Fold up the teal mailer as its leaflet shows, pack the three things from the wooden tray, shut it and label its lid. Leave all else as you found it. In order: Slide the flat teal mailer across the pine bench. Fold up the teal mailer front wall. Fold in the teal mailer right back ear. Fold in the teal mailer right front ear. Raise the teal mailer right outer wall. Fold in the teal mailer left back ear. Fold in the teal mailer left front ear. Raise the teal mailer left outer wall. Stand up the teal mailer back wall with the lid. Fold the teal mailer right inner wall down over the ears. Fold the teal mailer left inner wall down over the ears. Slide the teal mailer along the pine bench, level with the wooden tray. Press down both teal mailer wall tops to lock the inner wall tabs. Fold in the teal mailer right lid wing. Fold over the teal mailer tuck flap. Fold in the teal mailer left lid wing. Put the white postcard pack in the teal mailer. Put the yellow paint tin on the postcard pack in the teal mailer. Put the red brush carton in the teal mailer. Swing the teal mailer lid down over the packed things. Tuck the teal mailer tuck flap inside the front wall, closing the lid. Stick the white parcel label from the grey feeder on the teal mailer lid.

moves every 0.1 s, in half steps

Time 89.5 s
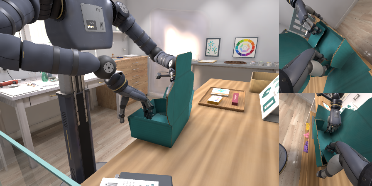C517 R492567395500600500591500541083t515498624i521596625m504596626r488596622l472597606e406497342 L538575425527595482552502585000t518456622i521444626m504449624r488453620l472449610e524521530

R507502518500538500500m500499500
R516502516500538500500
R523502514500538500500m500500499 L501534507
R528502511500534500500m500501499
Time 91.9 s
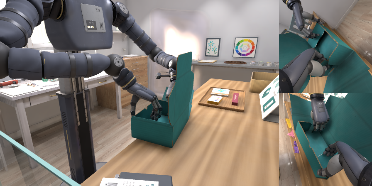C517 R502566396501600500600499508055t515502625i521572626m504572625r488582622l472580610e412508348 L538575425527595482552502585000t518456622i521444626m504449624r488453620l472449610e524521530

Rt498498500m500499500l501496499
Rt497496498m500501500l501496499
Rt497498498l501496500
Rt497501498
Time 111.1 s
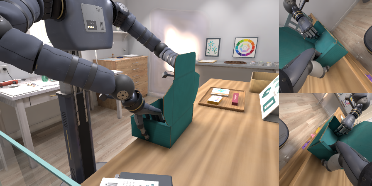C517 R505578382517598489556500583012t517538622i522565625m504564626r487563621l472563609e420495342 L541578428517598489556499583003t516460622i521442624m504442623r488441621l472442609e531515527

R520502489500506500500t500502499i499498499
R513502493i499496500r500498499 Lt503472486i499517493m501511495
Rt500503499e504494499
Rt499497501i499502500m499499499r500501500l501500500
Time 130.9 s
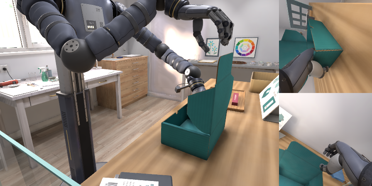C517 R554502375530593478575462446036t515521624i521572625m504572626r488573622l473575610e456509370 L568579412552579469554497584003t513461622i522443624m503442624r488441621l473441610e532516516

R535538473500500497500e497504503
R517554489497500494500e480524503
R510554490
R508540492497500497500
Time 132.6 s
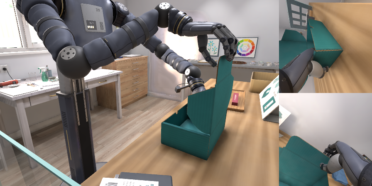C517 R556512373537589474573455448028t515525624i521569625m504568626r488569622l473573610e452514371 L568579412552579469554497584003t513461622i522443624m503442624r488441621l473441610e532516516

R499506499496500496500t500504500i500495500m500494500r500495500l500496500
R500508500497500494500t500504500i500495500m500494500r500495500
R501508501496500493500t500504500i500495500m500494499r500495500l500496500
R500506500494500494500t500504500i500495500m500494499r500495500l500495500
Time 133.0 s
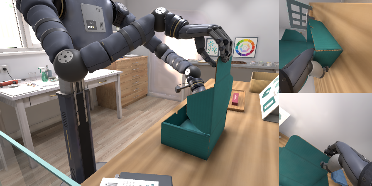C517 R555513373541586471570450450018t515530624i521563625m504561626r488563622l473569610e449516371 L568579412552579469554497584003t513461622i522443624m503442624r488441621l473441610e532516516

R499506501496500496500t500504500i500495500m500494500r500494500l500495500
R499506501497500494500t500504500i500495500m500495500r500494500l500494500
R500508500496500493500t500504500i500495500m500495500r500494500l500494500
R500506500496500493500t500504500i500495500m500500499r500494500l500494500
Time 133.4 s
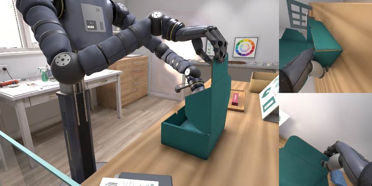C517 R554513374545583468568445451007t515534624i521557626m504555626r488556622l473562610e447518371 L568579412552579469554497584003t513461622i522443624m503442624r488441621l473441610e532516516

R500506500497500494500t500505500i500495500r500495500l500494500
R500508500494500494500t500501500i500497500m500499500r500494499l500499499
R494512503489500486500t501515494i499493496m501494498r500496498l500497499
R490516507483500475500t503530485i499486492m501490496r501495498l500497499
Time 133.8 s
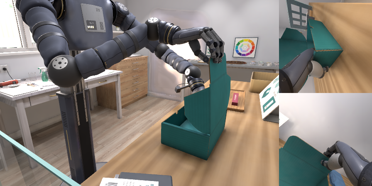C517 R552513375551578463563437455002t515536625i521552625m504553625r487552622l472559609e444520371 L568579412552579469554497584003t513461622i522443624m503442624r488441621l473441610e532516516

R486518508480502472500t505540478i498481490m501489495r501493497l500497499e458528506
R486518508479502470500t505537479i498483491l501496499e460526506
R492520506479500470500t505536480i497482491
R496520501480500469500r502492496
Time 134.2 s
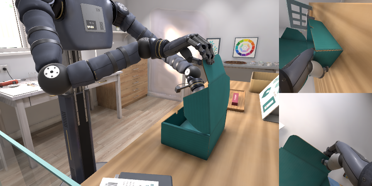C517 R549515378566559453548419467000t516539623i522552624m504552625r487553622l472559610e435526373 L568579412552579469554497584003t513461622i522443624m503442624r488441621l473441610e532516516

R506522494480502469500m500490494
R516524487480502469500
R527530479480502469500
R535534473480502469500
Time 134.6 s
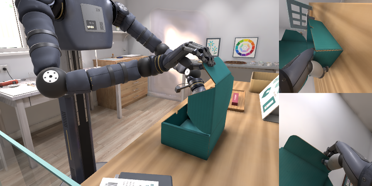C517 R551517376576535445528406480000t515539623i521552624m502552624r487553622l472559609e433529375 L568579412552579469554497584003t513460622i522443624m503442624r488441621l473441610e532516516

R541542470483500472500
R540550472484500476500
R524558482487500479500
R510560493490500484500
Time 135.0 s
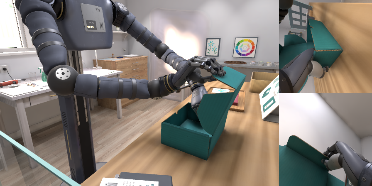C517 R557525372581512442510401494000t515539623i521551624m502551624r488552622l473556609e440528379 L568579412552579469554497584003t513461622i522443624m503442624r488441621l473441610e532516516

R503544497
R504522496501500499500
Rt505535480i498484492r501495498
hold
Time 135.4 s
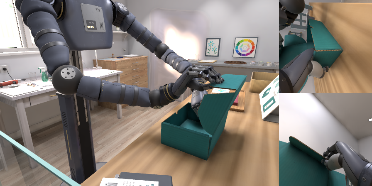C517 R556529372581508442507400496000t515539623i522551624m502551623r488551621l473555609e441528381 L568579412552579469554497584003t513461622i522443624m503442624r488441621l473441610e532516516

Rt503527487i498488494m502492496r500497498
R507508496t501510497i499496498m501497499r500499500
R504508496t500499500i500501500m500501500r500501500l500501500
R503508497t500498500i501502500m500502500r500502500l500502500
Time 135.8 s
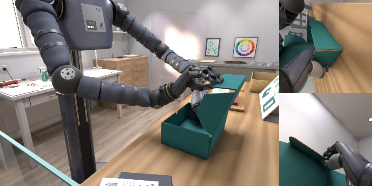C517 R556529373581508442507400496000t515537624i521552624m502552624r487552621l473555608e441528381 L568579412552579469554497584003t513461622i522443624m503442624r488441621l473441610e532516516

R503508497t500497499i501503500m499503500r500503500l500504500
R503506497t500496500i500504500m499504500r500504500l500505500
R499504499t500489501i500514501m500513501r499515501l499511501
R486500508t500482501i500521501m501524501r500526500l499518501
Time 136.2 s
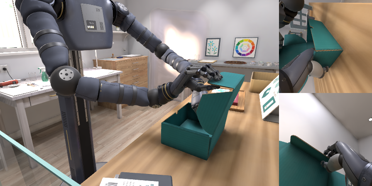C517 R554528374581508442507400495018t515529624i521563625m501562624r487563622l473564609e440529380 L568579412552579469554497584003t513461622i522443624m503442624r488441621l473441610e532516516

R473498518t500476500i500531499m502529499r501529498l500523501e473508490
R462494527503500503500t500479500i499533497m504527498r501522499l499519500e462510487
R453494532504498507500i499515500m502514500l499513499
R448498535510496516500i500501501m501503501r500504501l501505499
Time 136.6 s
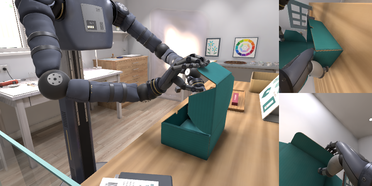C517 R544527381581513443511401493072t515506624i521594624m504591624r487589621l471588609e432531378 L568579412552579469554497584003t513461622i522443624m503442624r488441621l473441610e532516516

R446502537516494524500m500497502r500500501
R445502538520492528500i500496501l501501500
R445504538520492528500r500499500e439506490
R452508531518492530500l500501500
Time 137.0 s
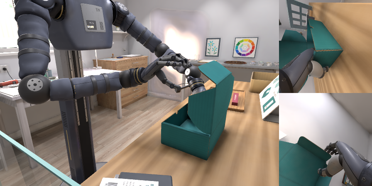C517 R531528390579538451532407481068t515505624i521588625m504588625r488589622l473590609e417534376 L568579412552579469554497584003t513461622i522443624m503442624r488441621l473441610e532516516

R465518521517490531500l500501500
R479528510516488530500
R489538503516486530500
R494540497517488531500
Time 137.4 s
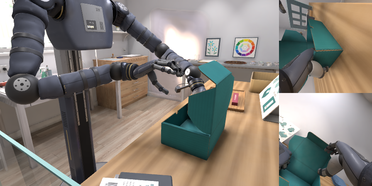C517 R525535393571560464554420474068t515505624i521588626m504588625r488588622l473590609e410533373 L568579412552579469554497584003t513461622i522443624m503442624r488441621l473441610e532515516

R497538497516488530500
R500524497510492518500
hold
hold
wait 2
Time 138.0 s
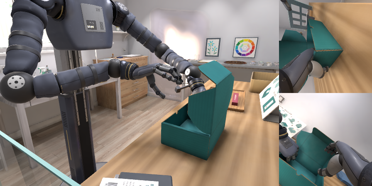C517 R524539394566569471564428472068t515505624i521588626m504588625r488588622l473590609e409531370 L568579412552579469554497584003t513461622i522443624m503442624r488441621l473441610e532515516

R513510493503494508500 L501520501506504506500t505475488i498511495m501506497r500502499
R521516487504488518500 L501514501507508507500t502491497i499504499m500502499r500501500l500500499
R524518484504486521500e524470465 L503506500506510508500t500501500i500499500m500499500r500499500l500499500
R524518487504486521500 L500494500504508510500t500502500i501499500m500498500r500498500l500497500e511486494
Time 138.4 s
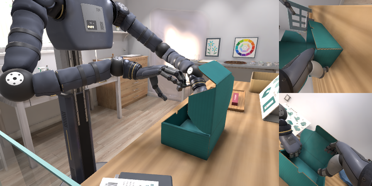C517 R527542392560576477573436476068t515505624i521588626m504588625r488588622l473590609e412527365 L568578412548582469559496581006t513461622i522441624m503441624r488441621l473441609e533514515

R523516489504486521500 L499464501507504513500t500503500i501498500m500497500r500496500l500496501
R520514489504486521500 L497434503510500518500t500504500i501497500m500496500r500495500l500495500
R517514489504486521500 L493416504511496525500t501516501i500486501m500488501r500489501l500485500
R518514490506486520500 L492416506513494527500t501522502i499480501m500483501r500486501l500484500
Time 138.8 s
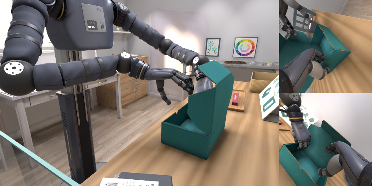C517 R531546390549586485584449482068t515505624i521588626m504588625r488588622l473590609e418520359 L567567413537589474559499581018t513468623i523435625m503435624r488434621l473433610e538508515

R520516489507486521500 L499428507510486524500i498485501m501485501r500487501l500487500
R521516490506486523500 L503444508504478521500t501510501r500490500l500491499
R521516490504486521500 L504458510500472520500
R520516492504486521500 L507464513500468517500
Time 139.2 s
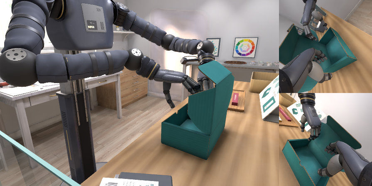C517 R536549388536593493593464490068t515505624i521588626m504588625r488588622l473590609e425513354 L567554415524595482546504588051t515486624i521420626m504420625r488420622l473418609e541502517

R520516492504486521500 L508468514500466517500e507482521
R520516492504486521500 L507468513499466516500i500499500
R518520490503486520500 L508470511499468516500
R518524493503484520500 L508470511500468517500
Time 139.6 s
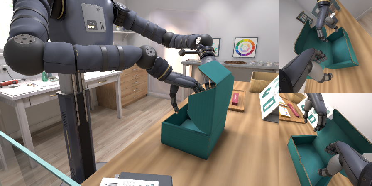C517 R539553386521598499598479499068t515505624i521588626m504588625r488588622l473590609e433505352 L568547418516598487522509597051t515486625i521420626m504420625r488419621l473417609e542499522

R517530494500484520500 L507468513500466517500
R517532494499484518500 L507468513499466516500
R516534496499486518500 L508470514499466516500
R514536497500488517500 L511470511499466516500
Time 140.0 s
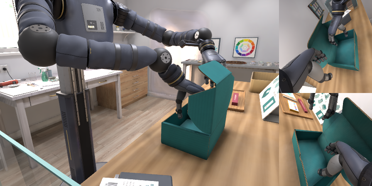C517 R542560385506600500599494511068t515505624i521588626m504588625r488588622l473590609e441501353 L569540421507599490495511599052t515486625i521420626m504420625r488419621l473417609e542497525

R511548497500490511500e531498517 L517468506499466516500
R507558496499494507500 L524466499500466514500
R504560496 L531466494500464511500
R501560499 L534466492500464511500
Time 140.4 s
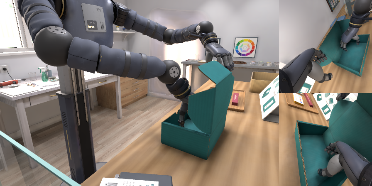C517 R544572384500600500599500516068t515505624i521588626m504588625r488588622l473590609e447502357 L574533421499599490468510594052t515486625i521420626m504420625r488419621l473417609e543494525

R500552500 L534466492501464510500
R499542499 L534466492501464510500
R500534500 L534466492501464510500
R500526500 L533468493501466510500
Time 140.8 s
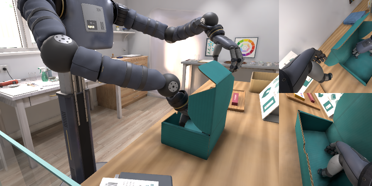C517 R545580384501600500599499516068t515504624i521587626m504586625r488588622l473590609e448506361 L582525420494599489443505582052t515486625i521420626m504420625r488419621l473417609e545491520

R496524499 L521480496500480506500
Rm500503501
R496524499t501502501
Rm500504501 L506504497500500500500
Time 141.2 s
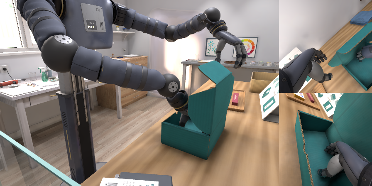C517 R545580384501600500599499516068t515504624i521587625m504586625r488588622l473590609e448507361 L584523419492599489436504577052t515486625i521420626m504420625r488419621l473417609e546490518

Ri501502500 L507508496
Rt501503500m500505501 L516534487497494503500e500506489
Rm499506501 L525562480496490507500
Rt501503500 L520580486
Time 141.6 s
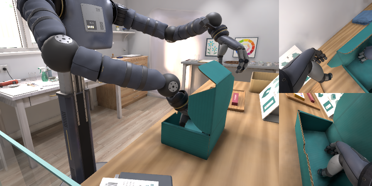C517 R545580384501600500599499516068t515505624i521588625m504586625r488588622l473590609e448507361 L586529417491599487433504574052t515486625i521420626m504420625r488419621l473417609e545492516

L507584496
Rm499506501 L493576507499500499500
Ri500502500m500506501 L482564513496498496500
L466550523490496490500
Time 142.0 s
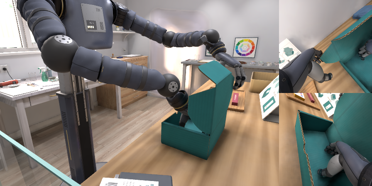C517 R545580384501600500599499516068t515504624i521588625m504587625r488588622l473590609e448507361 L585545418491598485432505573052t515486625i521419626m504420625r488419621l473417609e542500518

Rt501504501m500507501 L449536528483496486500
L443528523480496483500
L443524511477496480500i500503500
Rt502504500 L446520494476496479500
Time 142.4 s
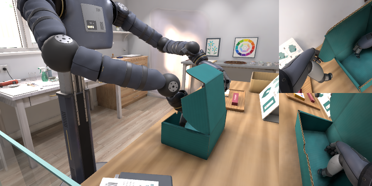C517 R545580384500600500599500516069t514505625i521589625m504588625r488588622l473590609e448507361 L574550423505595470432525569053t515486625i521417625m504420625r488419621l473417609e534508532

Rt501502500i500501500m500504501 L452518483475496477500i500505500
Rt501506500i500497500m500499500 L462514473475494477500
Rt501511500i500494500m500497500 L470510467475494477500i501505500
L479506462480496475500
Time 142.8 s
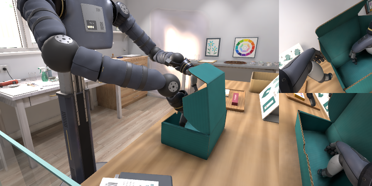C517 R545581384501600500599499516069t514504624i521588625m504587625r488588622l473590609e448507361 L565552418523586454435549559052t515486625i520420626m504420625r488419621l473417609e521523533

Rt501510500i500495500m500498500 L486506460487498470500e442556467
Rt501508500i500497500m500499500 L490504459496498467500i501502499
Rt501505500i500499500m500500501 L490502465501498467500
Rt501503500m500501500 L482500493501498479500i501499500
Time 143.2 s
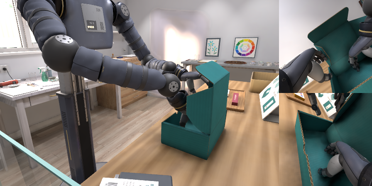C517 R545581384501600500599500516065t515507624i521587625m504586625r488588622l473590609e448507361 L563552411542576450448565555049t515486625i521424625m504420625r488419621l473417609e509533526

Rt501502500 L472498523i501497500
Ri500500501 L466496540
Rt500501501m500501501 L469498540i501497500
L483500523i500498501
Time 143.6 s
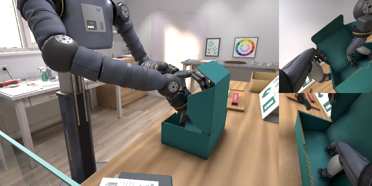C517 R545580384501600500599499516065t514507624i521587626m504587625r488588622l473590609e448507361 L556551419545574450450567554051t515486625i522421625m504420625r488419621l473417609e503535534

Rt501500501i500501500 L497502506
hold
hold
Rm500501500
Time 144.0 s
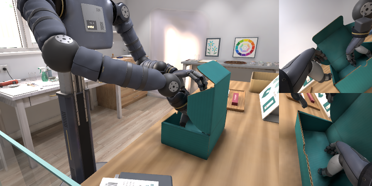C517 R545580384501600500599499516065t515507625i521586626m504587625r488588622l473590609e448507361 L555551420545574450450567555052t515486625i521419626m504420625r488419621l473417609e502535535

hold
R494510497 L508494508504498504500t500509500i500492500m500491500r500492500l500492500
R494484497 L517480525511496511500t500517500i500484500m500483500r500484500l499485497e545466526
R492452500501502499500 L521470541516494516500t500522499i499482500m500478500r500481500l499483494e561450533
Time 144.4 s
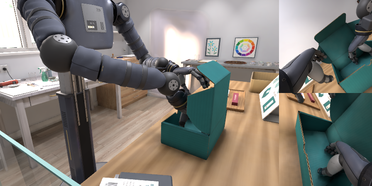C517 R544578384500600500599500516066t515507625i521588626m504588625r488588622l473590609e447506360 L557548423542579455445561557075t515498625i521408626m504408625r488408622l472405607e507532538

R487424504500506494500t500498499 L521466550517492517500e558448533
R475412508500510492500 L518466550517492517500i500493499r500491500e551450528
R466406511501514490500t500499500 L517464548517492517500i500496499
R458408506501518490500e452478463 L520466545518492518500
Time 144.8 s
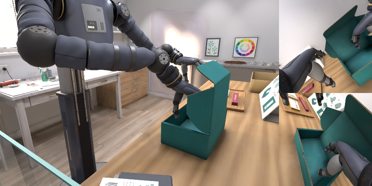C517 R539559386507600500600493507068t515505624i521588626m504588625r488588622l473590609e440502353 L561541435533589468435546560096t515510624i521397625m504396625r487396622l473401605e518521544

R448420499501522490500e443482466 L524470544518492518500
R435428489500524489500 L532474544517492517500
R425436482500526489500 L541482544514494517500
R422446470499528490500 L549490544514494517500
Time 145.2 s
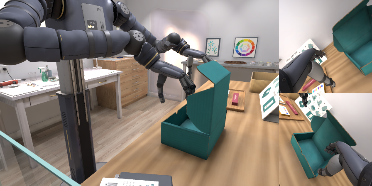C517 R524543383516599498598484488067t515506625i521588626m504588625r488588622l473590609e425499346 L569537445522596481426530561096t515510624i521396625m504396625r487395622l473401605e525510548

R425458456500528492500 L558496541514494517500
R429470441499528493500 L562498540514494517500
R436480425497528492500e419474482 L565500540513494516500
R439484419497526492500 L562500540513494516500
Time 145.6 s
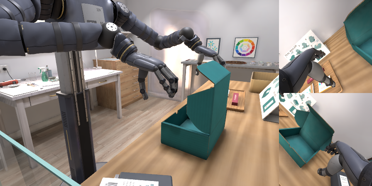C517 R510537368522597492592477468067t515506625i521588626m504588625r488588622l473590609e407495341 L582537454511599492421514560096t515510624i521396625m504396625r487395622l472401605e530503549

R439484419499526493500 L562500540514494517500
R453486439497520494500 L548500531510496513500
R477494472499510499500 L523500514
R496500493 L504502504501498501500
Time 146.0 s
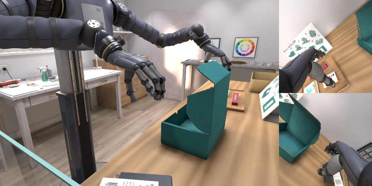C517 R502534358524597489587474458067t515506625i521588626m504588625r488588622l473590609e395490340 L589537459503600498419504559096t515510624i521396625m504396625r487395622l472401605e533500547

hold
hold
hold
hold
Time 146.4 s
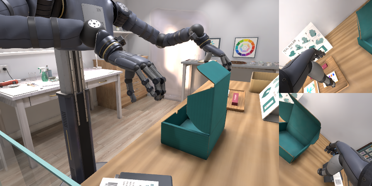C517 R502534358523597489587474458067t515506625i521588626m504588625r488588622l473590609e395490340 L589537459503600498419504558096t515510624i521396625m504396625r487395622l472401605e533500547

R497498503 L497498500
R494496503
L499500501
R499500501
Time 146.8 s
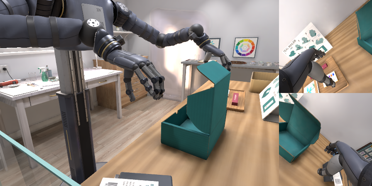C517 R501534358523597489587474458067t515506625i521588626m504588625r488588622l473590609e395490340 L589537459503600498419504558096t515510624i521396625m504396625r487395622l472401605e533500547

hold
hold
hold
R500510500e500508500 L500510500e501506501
R500526500e500524500 L499526501e501522501
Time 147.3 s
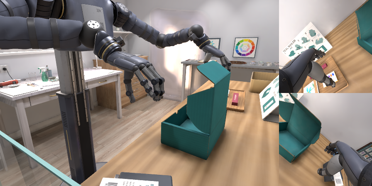C517 R501536358523597489587474458067t515506625i521588626m504588625r488588622l473590609e395491340 L589538459503600498419504558096t515510624i521396625m504396625r487395622l472401605e533501547

R500542500e500538500 L499542501e499538501
R500550500e499544501 L500548500e499544501
R500548500e499544501 L501548499e500542500
R500542500e500540500 L500542500e500540500
